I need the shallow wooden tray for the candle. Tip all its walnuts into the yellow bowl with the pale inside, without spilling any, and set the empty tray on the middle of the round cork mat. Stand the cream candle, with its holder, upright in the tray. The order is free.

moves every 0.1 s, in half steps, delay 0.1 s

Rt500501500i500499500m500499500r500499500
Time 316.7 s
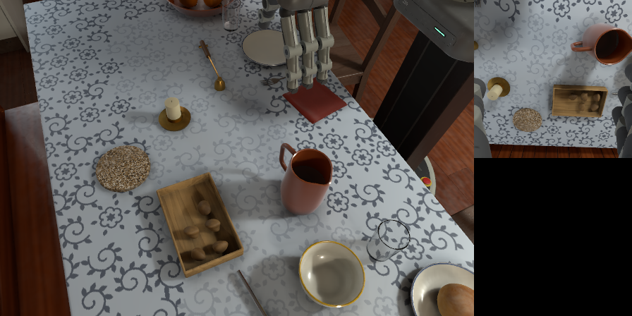C557 R525611387500600500539500408152t500408676i530590678m500590678r470590678e601502436

R491510496t500509500i500491500m500491500r500491500
R476528488496500499500t500512500i500488500m500488500r500488500
R465542484t500511499i500489499m500489499r500489499
R459548482497500497500t500508499i500490499m500490499r500490499
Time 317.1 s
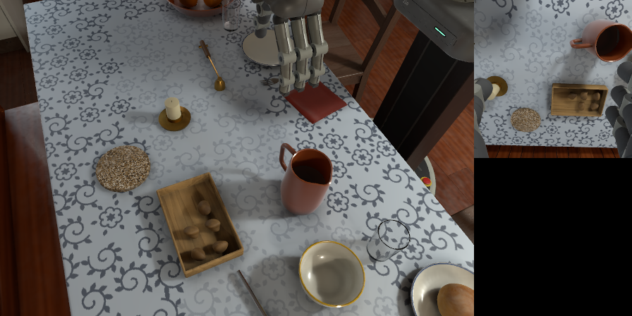C557 R521616384501600498539498408136t500419676i530578678m500578678r470578678e596505433

R457548480495500497500t500507500i500489500m500489500r500489500
R455548480492500498500t500506500i500488500m500488500r500488500
R457548480494500501500t500507500i500488500m500488500r500488500
R459548481494500501500t500507499i500488500m500488500r500488500
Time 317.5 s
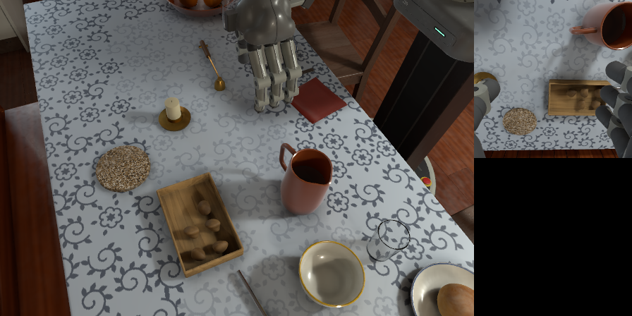C557 R511627380503600495539494408114t500427676i530564678m500564678r470564678e584513429

R457548480494500499500t500508499i500488500m500488500r500488500
R457550480494500499500t500509499i500488500m500488500r500488500
R457550480494500499500t500510500i500488500m500488500r500488500
R457548480494500499500t500511500i500488500m500488500r500488500
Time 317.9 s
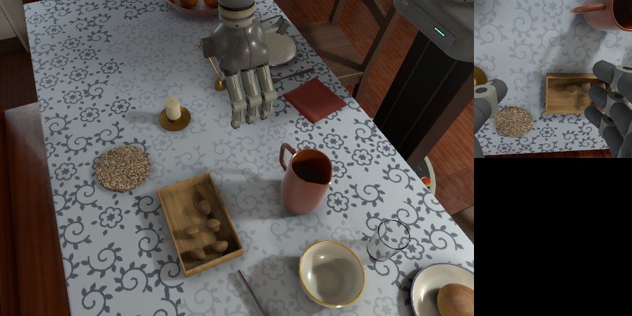C557 R502638375505599491539490408090t500436676i530550678m500550678r470550678e573523426

R457548480494500501500t500511500i500488500m500488500r500488500
R457550480494500501500t500511500i500488500m500488500r500488500
R459548481494500499500t500510500i500488500m500488500r500488500
R457548480494500499500t500512500i500495500m500495500r500495500
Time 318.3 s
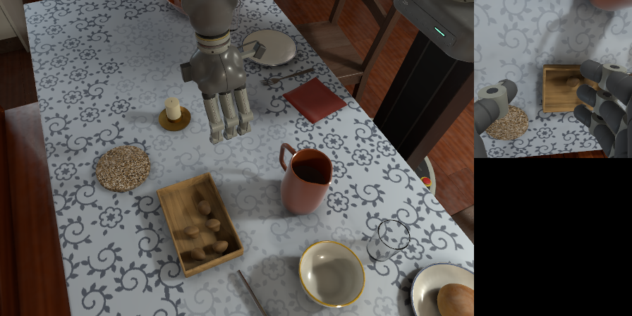C557 R492649370506599487539486409064t500448676i530535678m500535678r470535678e563534423

R457550480494500499500t500512500i500495500m500495500r500495500
R457550480494500499500t500512500i500497500m500497500r500497500
R457548480494500501500t500512500i500497500m500497500r500497500
R457548480494500501500t500502500
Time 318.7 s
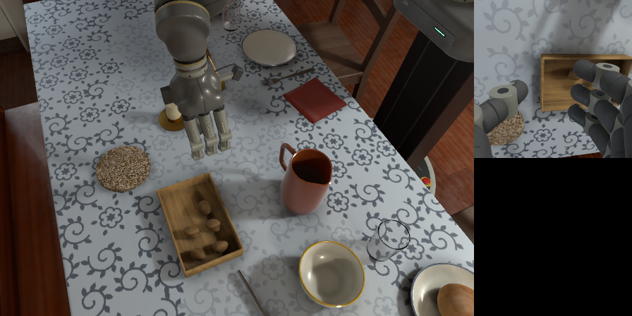C557 R483660366508598483539482410046t500461676i530530678m500530678r470530678e554549421

R457548480494500499500t500509498i500494499m500494499r500494499
R457550480494500499500t500502500i500499500m500499500r500499500
R461546483494500499500t500509498i500496499m500496499r500496499
R467538484494502501500t500502501i500502501m500502501r500502501
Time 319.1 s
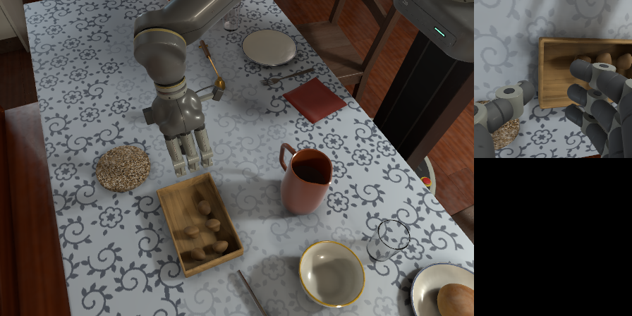C557 R474671361510597480538477410037t500467675i530527678m500527678r470527678e548568419

R478524489t500504500i500499500m500499500r500499500
R491510496t500499501i500503500m500503500r500503500
Ri500502500m500502500r500502500
hold
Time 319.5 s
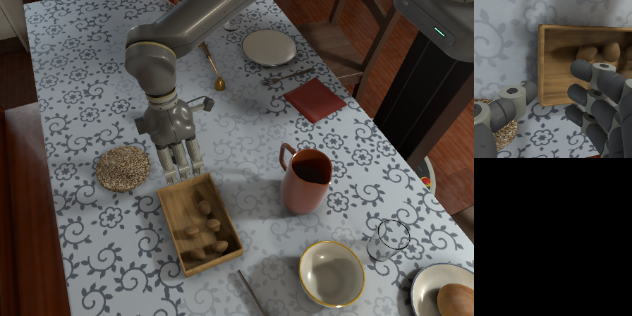C557 R471674360509597478538476411037t500469676i530529678m500529678r470529678e547574418

Rt500500501i500500501m500500501r500500501
R500512500t500505500i500496500m500496500r500496500
R500532502i500495500m500495500r500495500
R499552504t500506500i500494500m500494500r500494500
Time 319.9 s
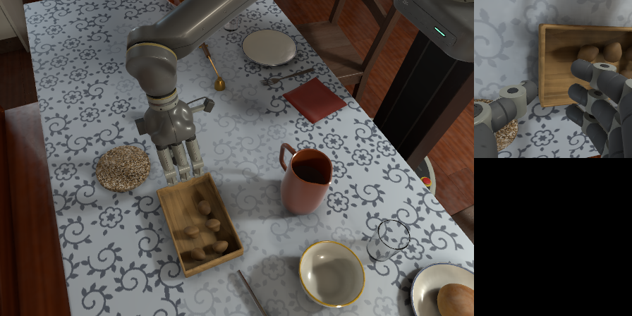C557 R471677360509597478538476411032t500472676i530526678m500526678r470526678e547576418

R499564504t500504499i500498499m500498499r500498499
R500560502t500510497i500495499m500495499r500495499
R500550500t500503499i500498499m500498499r500498499
R500538500500500500500t500507498i500496499m500496499r500496499
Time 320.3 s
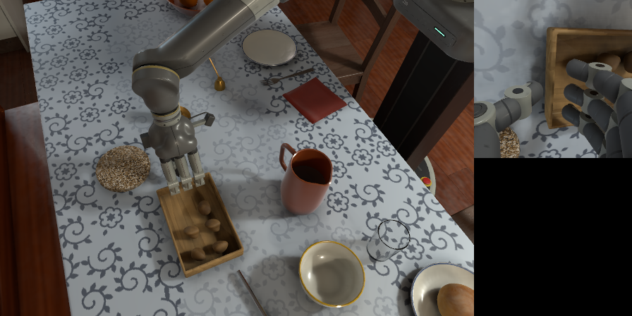C557 R470690361509597478538476411020t500479674i530522677m500522677r470522677e546586417

R500530500t500497502i500501501m500501501r500501501
R500518500t500501502i500497501m500497501r500497501
Rt500501502
R500504500t500503501i500495500m500495500r500495500
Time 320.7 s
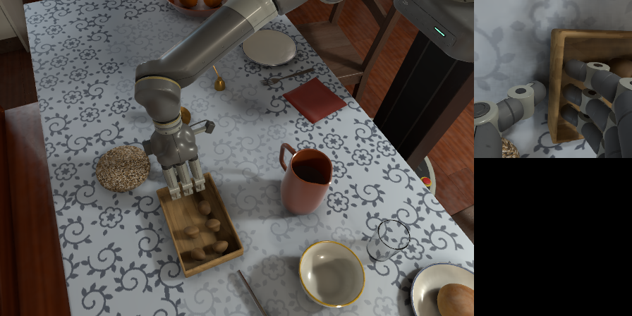C557 R470694361509597478538476410017t500480675i530520678m500520678r470520678e546590417

R500508500t500504500i500495500m500495500r500495500
Rt500504500i500495500m500495500r500495500
R502508498t500504501i500495500m500495500r500495500
Rt500503501i500495500m500495500r500495500
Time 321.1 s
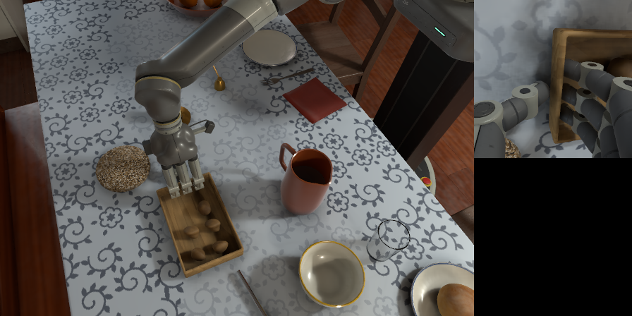C557 R470695361509597478538476410006t500485675i530515678m500515678r470515678e546590417

R502508498t500503501i500498500m500499500r500499500
Rt500501501i500501500r500501500
Rt500507497i500495498m500495498r500495498
Rt500515493i500490496m500489496r500489496
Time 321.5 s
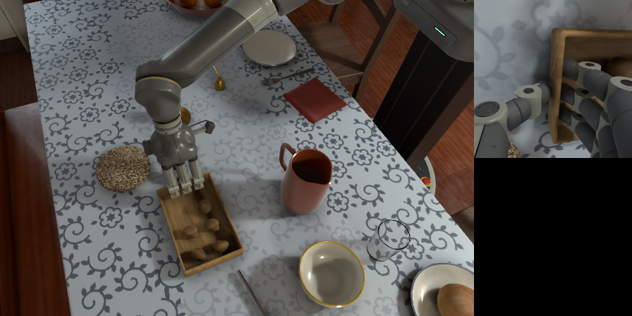C557 R470695361509597478538476410002t500488676i530513678m500514678r470514678e546590417

Rt500521488i500486494m500486494r500486494
Rt500520489i500488495
R502490500498500498500t500521489i500488495
R502466500495500497500
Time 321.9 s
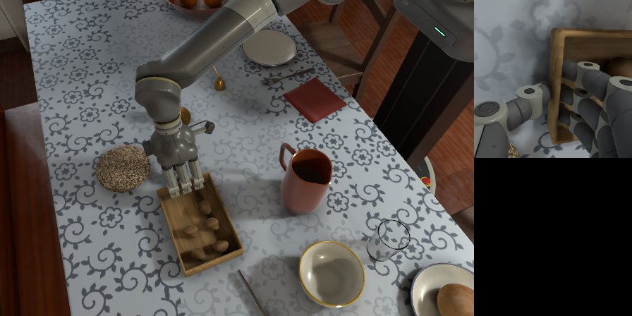C557 R470694361510597477537475411000t500489675i530511678m500511677r470511677e545590417

R500440502491500496500
R500424502489500495500
R505420497490498498500
R511418488492494498500
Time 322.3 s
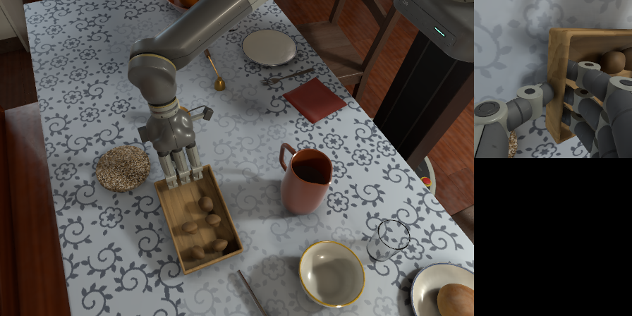C557 R471680360512595471537469413000t500490674i530513679m500513678r470513678e545578422

R525422471495486505500t500519491i500484494m500485494r500485494
R541436456495478513500
R548450449488476518500
R545460455480478516500
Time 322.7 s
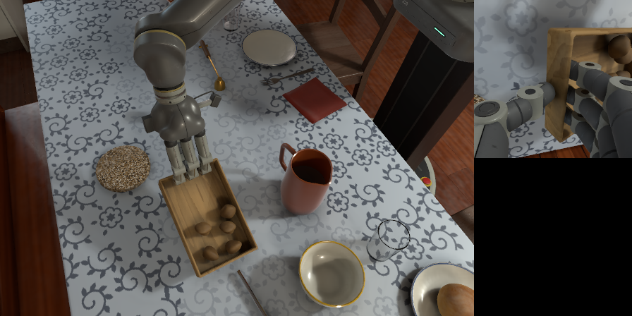C557 R478666351507594468552469421001t500490674i530514679m500514679r470515679e549560422

R535466463473480512500
R532470466469480509500t500518491i500483492m500483492r500483492e500466547
R532472468467482509500
R530472468468482507500
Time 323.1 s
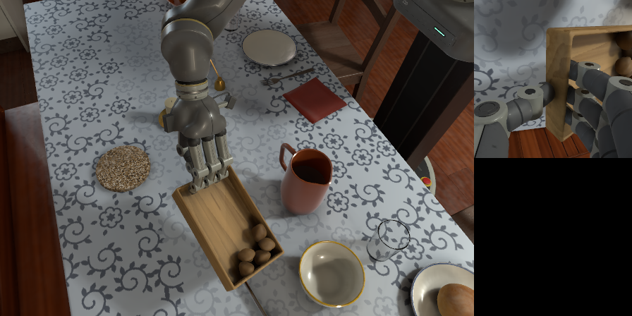C557 R486659343504587450567460437001t500490674i530513679m500514679r470515679e550551431

R533468464470480507500
R541462454474476508500
R549458447485478513500t500517492i500485493r500482492
R549458446498482520500
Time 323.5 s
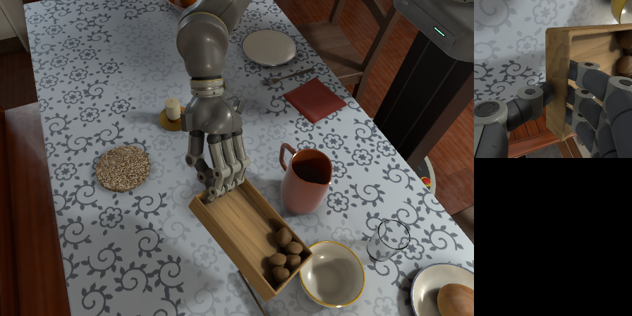C557 R495652333507578438579458456001t500490674i530513679m500514679r470515679e550548438

R544462451504486526500
R536468459506492528500
R527474471506494526500
R521480480504496519500
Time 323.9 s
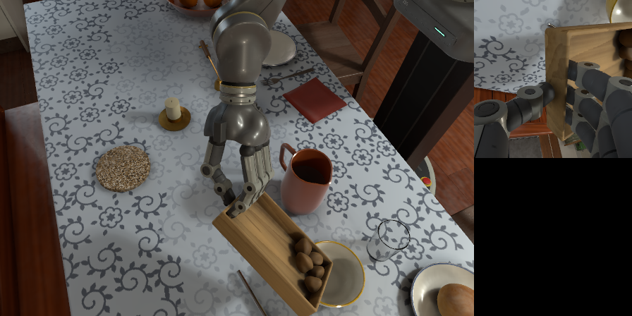C557 R503645324494581442590479461001t500490674i530512679m500514679r470515679e558537430

R513488489502498511500
hold
Rt500517493r500481491
R500498500
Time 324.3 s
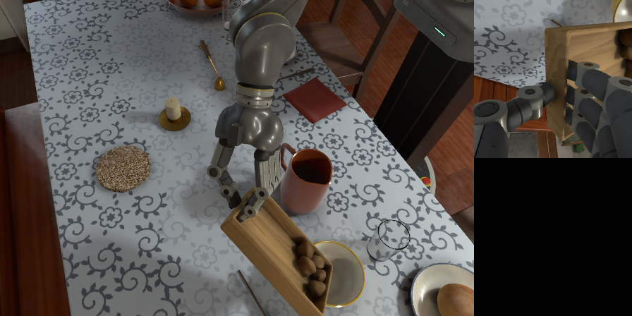C557 R504643322490582444591485462001t500490674i530512678m500514679r470515680e561534428

hold
hold
R509490504495502505500
R519484508493504515500
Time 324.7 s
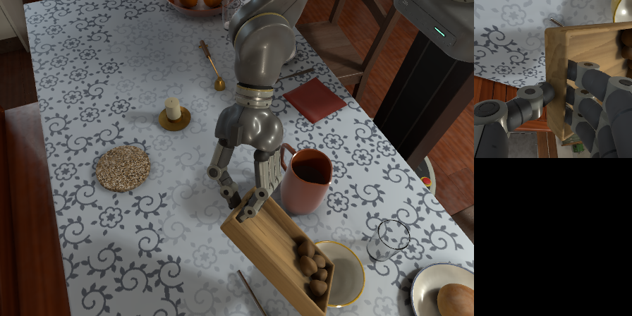C557 R505643322488581443591486461001t500490674i530512678m500514679r470515680e562533429

R526478510492506519500
R530478511489508520500
R530480511491508521500
R530482511495508521500
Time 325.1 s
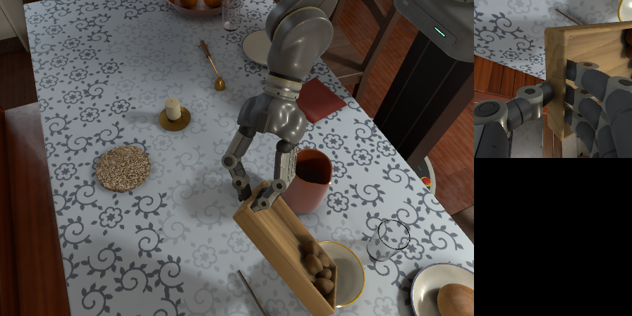C557 R511639324472574439590499457000t500489674i530511678m500513679r470515679e570524431

R529486509497510522500t500517493i500488495r500480491
R529488507497510522500
R527490508496510520500
R524492510496510520500
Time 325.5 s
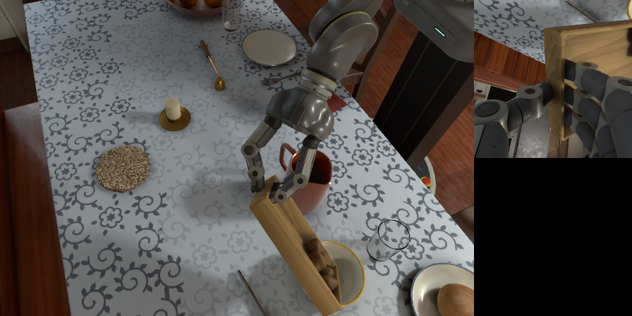C557 R517636326455567440586513450000t500489675i530510678m500513678r470515679e582516424

R523496507496510520500
R523498505496510520500
R523498507496512520500
R523498507496512518500
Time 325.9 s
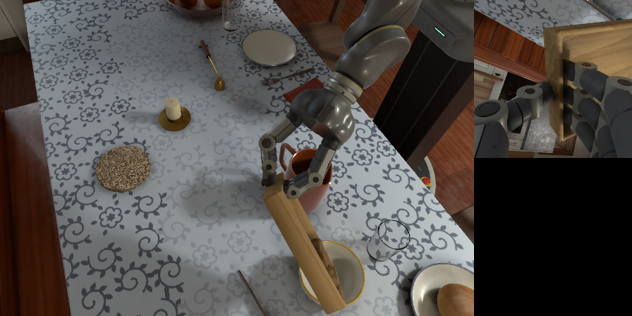C557 R521635328441557443579525443000t500489675i530509677m500512678r470515679e590514416

R523500505496510518500t500517492i500491496r500479490
R521502505496510518500
R521502507496510518500
R521498505496510518500
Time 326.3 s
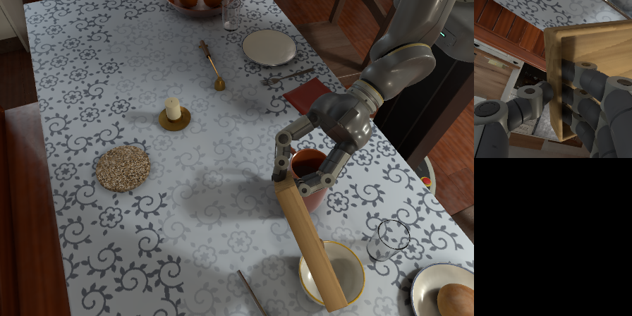C557 R526635329429547447570534437000t500489675i530509677m500512678r470515679e594516409

R523500507496510518500
R521502507494510517500
R521502505494510517500e504526462
R520502502496510518500e505530460
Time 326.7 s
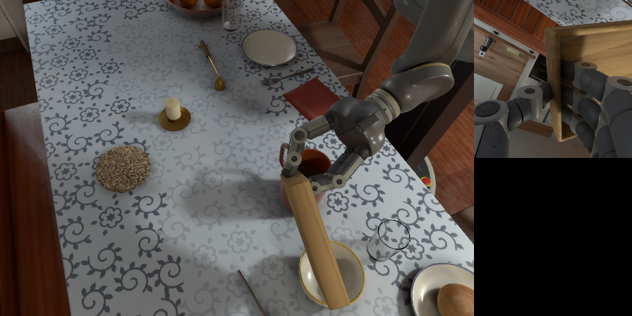C557 R530635331420535452560542432000t500489675i530509677m500512678r470514679e596520402

R520500502496510518500e507530461
R520500504494510517500e507532459
R520500504494510519500e510534457
R521498505494508519500i500493497m500487494
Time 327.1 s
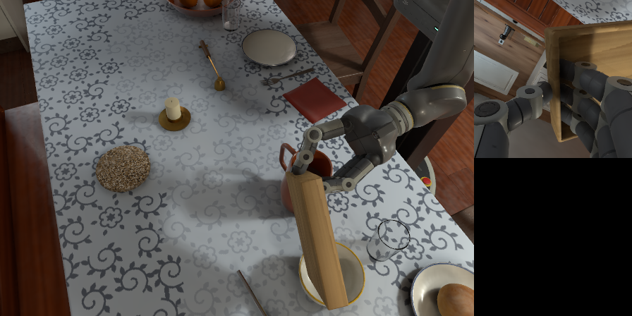C557 R534635332412522457548548426000t500489675i530509677m500511678r470514679e598526393

R525498506494508519500
R525500506494508519500
R521502505494506517500
R518502504495504513500
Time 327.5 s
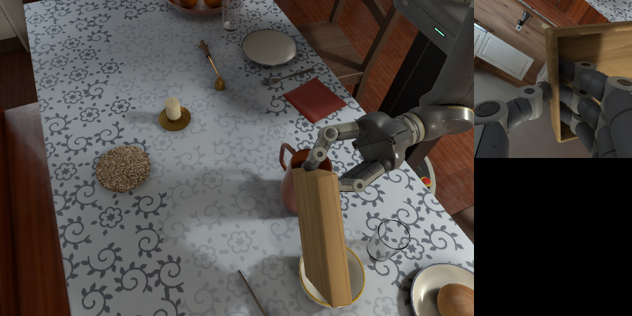C557 R540635333408509461538551423000t500489675i530509677m500511678r470514679e602533384

R512500503496502507500
R503498503497502503500
hold
R500500500498500502500
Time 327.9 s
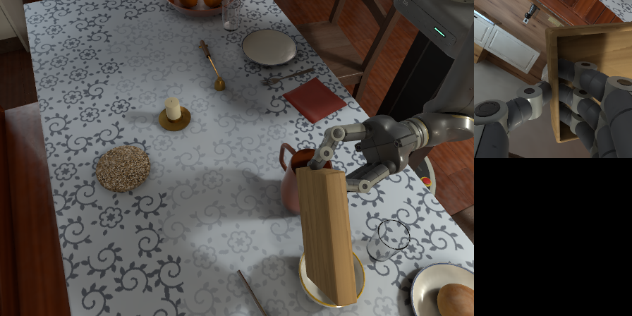C557 R541635334408505462535552422000t500488675i530509677m500511678r470514678e604535382

hold
R500498500
hold
hold
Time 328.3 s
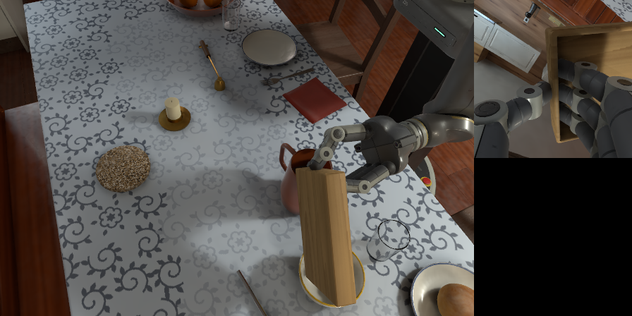C557 R541635334408505462535552422000t500488675i530509677m500511678r470514678e604536381

hold
R500498502t500519491i500494498m500488495
hold
hold
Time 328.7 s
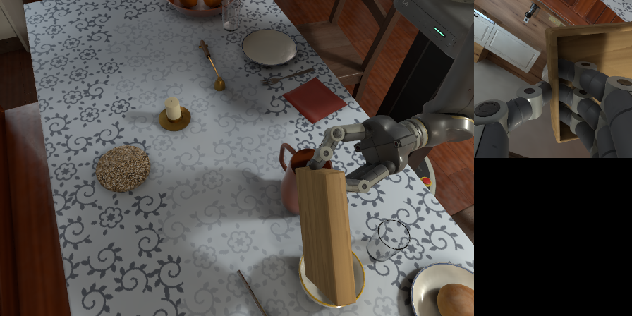C557 R541635334408505462535552422000t500488675i530509677m500511678r470514678e604536382

hold
hold
hold
hold
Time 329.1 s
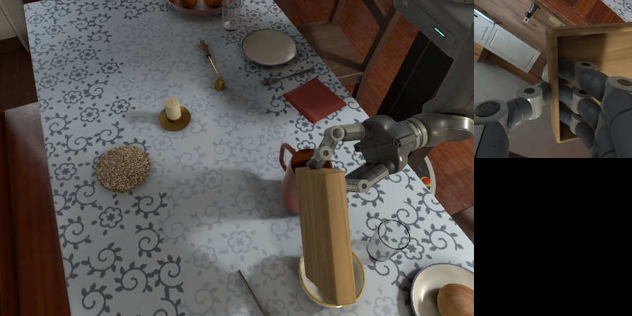C557 R541635334408505462535552422000t500488675i530509677m500511678r470514678e604536382

hold
hold
R510500500499504506500
R522500501499506512500
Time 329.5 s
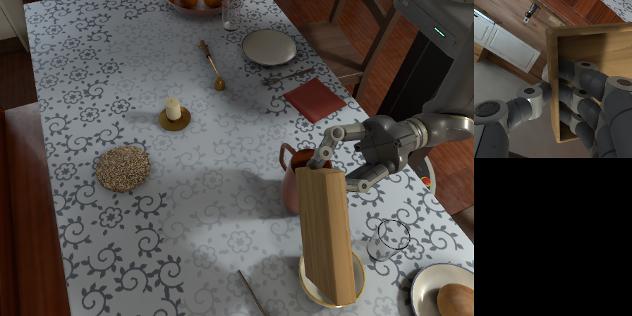C557 R542635334407503463533553422000t500488675i530509677m500511678r470514678e605537380

R529502498501506515500
R527502500499506512500
R524504501499508512500
R525504499501508515500
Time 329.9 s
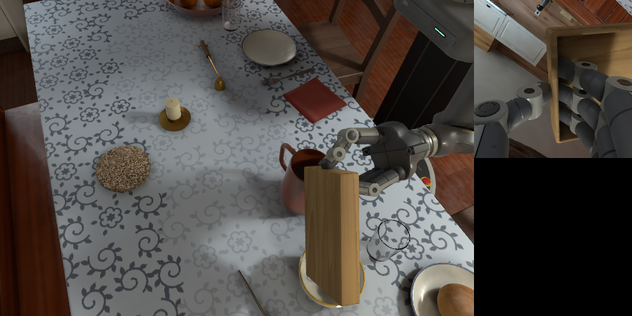C557 R548636334406494468524557421000t500488675i530509677m500511678r470513678e611543374

R526504496501508513500e526532475
R526502496499508512500
R521502499499508512500
R521502497501508513500
